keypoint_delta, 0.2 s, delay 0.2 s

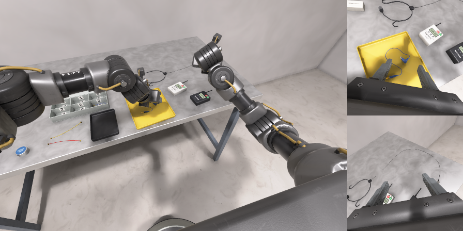R 150 391 636, 18 62 77, 97 0 -23, 88. L -98 489 515, 12 79 60, 98 0 -20, 67. Camera 1416, 0 76 65, 100 0 0

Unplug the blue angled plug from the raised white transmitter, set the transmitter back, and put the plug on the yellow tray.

R500500500 L466435455504500499496500501
